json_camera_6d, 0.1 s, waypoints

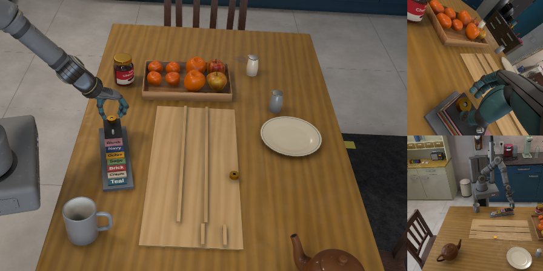R -278 -64 1524, -5 77 63, 92 -21 33, 36, tips 13 15 105, 20 63 105, 5 64 105. Base. Camera 1027, 5 -76 -64
{"arm": {"position": [-0.278, -0.064, 1.524], "rotation": [-0.387, -0.600, 0.700, 0.921, -0.212, 0.328], "gripper": 0.036, "thumb": [0.013, 0.015, 0.105], "index": [0.020, 0.063, 0.105], "middle": [0.005, 0.064, 0.105]}, "base": [0.000, 0.000, 0.000]}

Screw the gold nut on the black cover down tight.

{"arm": {"position": [-0.282, -0.057, 1.529], "rotation": [-0.906, -0.307, 0.292, 0.420, -0.562, 0.712], "gripper": 0.036, "thumb": [0.013, 0.014, 0.105], "index": [0.020, 0.063, 0.105], "middle": [0.005, 0.065, 0.105]}, "base": [0.000, 0.000, 0.000]}
